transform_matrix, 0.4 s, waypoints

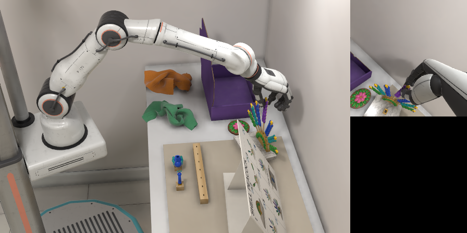R 755 -289 238, 3 8 -100, 99 -16 2, 15, tips 29 54 177, 30 79 176, 6 102 178, -17 103 172, -39 106 155. Base. Camera -169 -1510 1440, 32 70 -64, 90 -44 -3
matrix: 0.157 0.987 0.032 0.755 0.984 -0.159 0.078 -0.289 0.082 0.019 -0.996 0.238; gripper: 0.015; thumb: 0.029 0.054 0.177; index: 0.030 0.079 0.176; middle: 0.006 0.102 0.178; ring: -0.017 0.103 0.172; little: -0.039 0.106 0.155
base: 0.000 0.000 0.000

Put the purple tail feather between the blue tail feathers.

matrix: 0.158 0.987 0.040 0.755 0.985 -0.160 0.067 -0.291 0.073 0.029 -0.997 0.238; gripper: 0.000; thumb: 0.032 0.076 0.169; index: 0.028 0.062 0.169
